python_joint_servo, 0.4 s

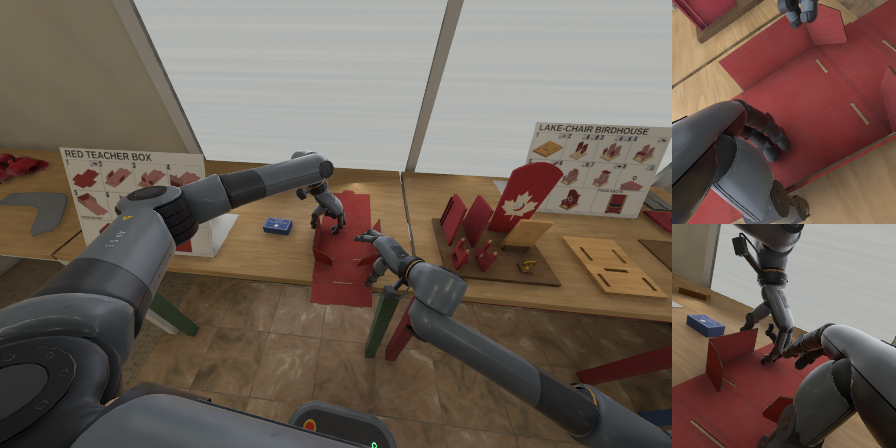R joints 18 49 -54 127 2 -38 69, 484 9 70, 19 50 -85, 86 32 39, 96, tips 17 -13 122, 29 106 123, 6 105 124, -13 40 67. L joints 66 46 -67 76 97 -71 -40, 618 153 27, -15 27 -95, -17 94 29, 51, tips 17 -12 124, 27 -81 125, 6 -78 124, -13 -40 65. Torso joints 608. Base. Head 11 46. Camera 126 15 564, 68 14 -72, 20 -98 0
right.servo_j([0.307, 0.853, -0.949, 2.216, 0.033, -0.660, 1.210])
right.gripper.move(0.096)
right.move_thumb(0.017, -0.013, 0.122)
right.move_index(0.029, 0.106, 0.123)
right.move_middle(0.006, 0.105, 0.124)
right.move_ring(-0.013, 0.040, 0.067)
left.servo_j([1.146, 0.803, -1.164, 1.319, 1.688, -1.236, -0.695])
left.gripper.move(0.051)
left.move_thumb(0.017, -0.012, 0.124)
left.move_index(0.027, -0.081, 0.125)
left.move_middle(0.006, -0.078, 0.124)
left.move_ring(-0.013, -0.040, 0.065)
torso.move(0.608)
base.move(0.000, 0.000, 0.000)
head.move(0.200, 0.799)

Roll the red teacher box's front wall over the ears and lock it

right.servo_j([0.290, 0.940, -0.934, 2.284, 0.126, -0.660, 1.220])
right.move_thumb(0.017, -0.010, 0.123)
right.move_index(0.029, 0.103, 0.124)
right.move_middle(0.006, 0.103, 0.124)
left.servo_j([1.143, 0.792, -1.180, 1.302, 1.676, -1.239, -0.697])
left.gripper.move(0.053)
left.move_middle(0.006, -0.082, 0.125)
